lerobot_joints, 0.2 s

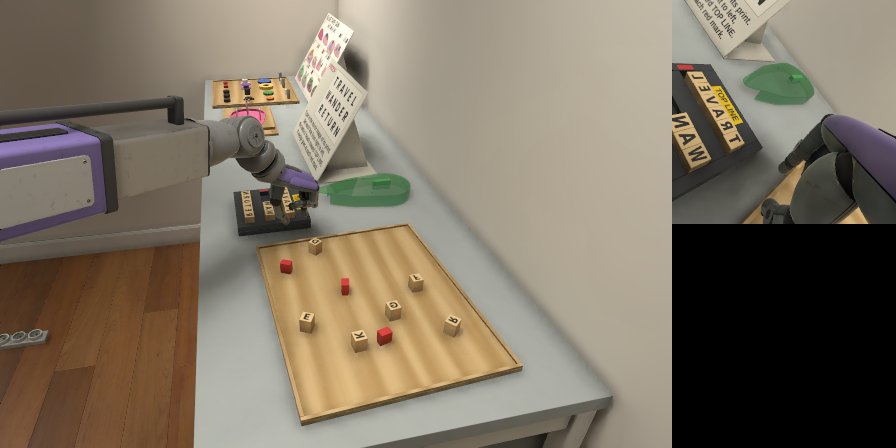R joints -23 80 138 -16 -45 26, 723 260 887, 1 0 -100, 100 8 1, 13, tips 15 25 122, 15 71 123, 6 36 87, -9 32 78, -18 32 69. Torso joints 696. Base. Camera 329 -473 1385, 47 70 -53, 83 -55 1
{"j1.pos": -22.8, "j2.pos": 79.8, "j3.pos": 137.9, "j4.pos": -15.8, "j5.pos": -44.7, "j6.pos": 26.0, "grip.pos": 14, "thumb_x.pos": 15.2, "thumb_y.pos": 25.0, "thumb_z.pos": 121.6, "index_x.pos": 15.0, "index_y.pos": 70.5, "index_z.pos": 123.1, "middle_x.pos": 5.9, "middle_y.pos": 35.8, "middle_z.pos": 86.5, "ring_x.pos": -8.7, "ring_y.pos": 31.6, "ring_z.pos": 77.9, "little_x.pos": -18.2, "little_y.pos": 32.2, "little_z.pos": 69.4, "t1.pos": 696.3, "forward.pos": 0.0, "left.pos": 0.0, "turn_left.pos": 0.0}

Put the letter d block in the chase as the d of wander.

{"j1.pos": -16.5, "j2.pos": 79.4, "j3.pos": 125.4, "j4.pos": -2.3, "j5.pos": -42.3, "j6.pos": 4.0, "grip.pos": 14, "thumb_x.pos": 15.3, "thumb_y.pos": 25.4, "thumb_z.pos": 121.8, "index_x.pos": 15.0, "index_y.pos": 70.6, "index_z.pos": 122.9, "middle_x.pos": 5.9, "middle_y.pos": 35.2, "middle_z.pos": 86.2, "ring_x.pos": -8.8, "ring_y.pos": 31.6, "ring_z.pos": 77.1, "little_x.pos": -18.1, "little_y.pos": 32.3, "little_z.pos": 70.6, "t1.pos": 696.3, "forward.pos": 0.0, "left.pos": 0.0, "turn_left.pos": 0.0}
